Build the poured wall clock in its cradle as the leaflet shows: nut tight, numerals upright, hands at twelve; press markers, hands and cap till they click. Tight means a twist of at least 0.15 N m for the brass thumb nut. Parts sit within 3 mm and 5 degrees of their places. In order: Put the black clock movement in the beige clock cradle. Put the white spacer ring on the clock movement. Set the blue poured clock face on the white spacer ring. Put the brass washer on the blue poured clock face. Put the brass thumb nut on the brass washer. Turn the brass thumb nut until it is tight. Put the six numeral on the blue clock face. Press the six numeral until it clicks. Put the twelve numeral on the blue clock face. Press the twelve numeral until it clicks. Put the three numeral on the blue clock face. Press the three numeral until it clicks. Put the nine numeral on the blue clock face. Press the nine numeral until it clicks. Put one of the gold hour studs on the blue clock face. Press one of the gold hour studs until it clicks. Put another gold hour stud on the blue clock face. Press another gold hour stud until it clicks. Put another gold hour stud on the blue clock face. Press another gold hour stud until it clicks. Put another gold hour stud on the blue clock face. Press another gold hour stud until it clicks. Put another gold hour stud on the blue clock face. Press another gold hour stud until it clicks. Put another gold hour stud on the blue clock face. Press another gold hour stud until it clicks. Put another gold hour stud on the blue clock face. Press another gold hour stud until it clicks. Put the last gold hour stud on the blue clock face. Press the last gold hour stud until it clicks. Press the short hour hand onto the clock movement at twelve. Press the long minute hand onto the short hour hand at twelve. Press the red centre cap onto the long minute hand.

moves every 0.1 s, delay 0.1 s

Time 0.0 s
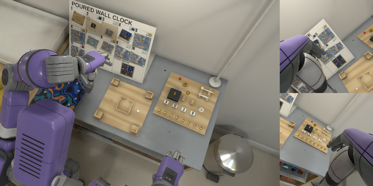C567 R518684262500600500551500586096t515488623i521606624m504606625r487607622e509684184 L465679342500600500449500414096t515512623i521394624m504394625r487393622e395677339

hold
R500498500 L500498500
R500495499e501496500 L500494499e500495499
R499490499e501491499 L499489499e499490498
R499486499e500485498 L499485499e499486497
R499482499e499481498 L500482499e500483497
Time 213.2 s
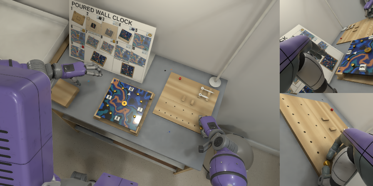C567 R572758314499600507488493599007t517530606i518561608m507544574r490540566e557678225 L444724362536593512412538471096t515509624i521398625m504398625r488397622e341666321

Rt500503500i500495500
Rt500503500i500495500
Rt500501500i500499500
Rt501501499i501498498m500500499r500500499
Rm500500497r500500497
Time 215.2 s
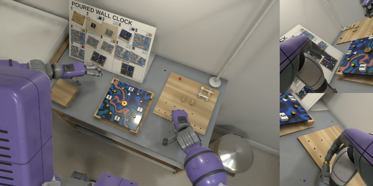C567 R536746317499600507498493600001t518534606i519556608m507544567r490541560e558672222 L444724362536593512412537471096t515509624i521398625m504398625r488397622e341666321

R451499505500505500500
R450500505500504500500
R450501505500504500500
R450500505500505500500
R450500505500504500500
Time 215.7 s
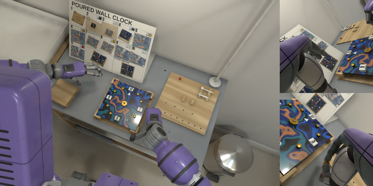C567 R509745320500600507507493600001t518534606i519556608m507544567r490541560e555688231 L444724362536593512412537471096t515509624i521398625m504398625r488397622e341666322

R451500505500504500500
R456504504500504500500e474534528
R465511503500503500500e477527521
R479513502e484517511
R491508500
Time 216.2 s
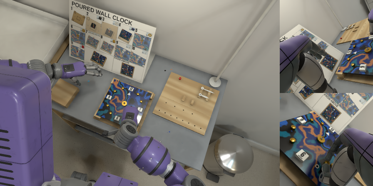C567 R487748322500600507514493599001t518534606i519556608m507544567r490541560e542707245 L444725362536593512412537471096t515509624i521398625m504398625r488397622e341666322

R498502500500500500500
hold
hold
R501501500
R501502500
R500504500
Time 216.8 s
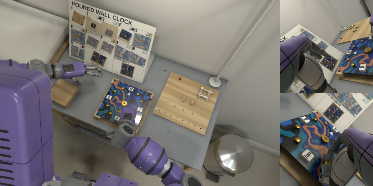C567 R486750322501600507514493599001t518534606i519556608m507544567r490541560e540709246 L444724362536593512412538471096t515509624i521398625m504398625r488397622e341666322

R500504500
R500504500
R500505500
R500504500
R500503500
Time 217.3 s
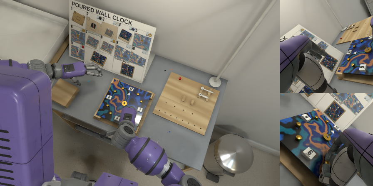C567 R486752322501600507514493599001t518534606i519556608m507544567r490541560e540710245 L444724362536593512412537471096t515509624i521398625m504398625r488397622e341666322

hold
hold
hold
Rt500501499i500498499
Rt500500501i500499500
Rt500499500i500501500
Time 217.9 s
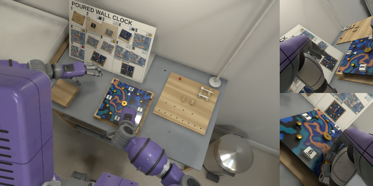C567 R485752322501600507514493599001t518534606i519556608m507544567r490541560e540710245 L444724362536593512412538471096t515509624i521398625m504398625r488397622e341666322

Rt500498500i500502500
Rt500497500i500503499
Rt500496501i500503500
Rt500495500i499507500m500500503r500499502
Rt500498500m500500505r500499504
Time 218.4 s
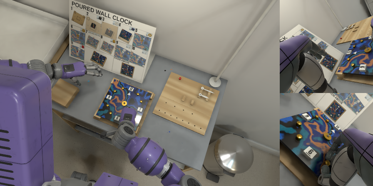C567 R486752322501600507514493599007t518530607i519560608m507544567r490541560e540710245 L444724362536593512412538471096t515509624i521398625m504398625r488397622e341666322

Rt499499500i499504500m500500505r500499505
Rm500500504
R500499500
R500498500r500500501
R500495500
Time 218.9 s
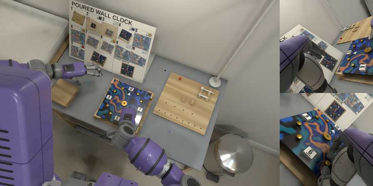C567 R485752322501600507514493599011t517528607i518565608m507543574r490540565e540710245 L444724362536593512412538471096t515509624i521398625m504398625r488397622e341666322

R500491500
R501491504502500500500
R502496511505500499500
R502501513506500499500
R500504507
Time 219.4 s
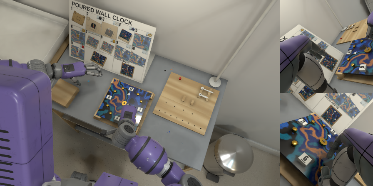C567 R486749325501599512514488598011t517528607i518565608m507544574r490540566e540709246 L444724362536593512412538471096t515509624i521398625m504398625r488397622e341666322

R500506502
R500508500
R500511499t501500501
R501513499
R501513500
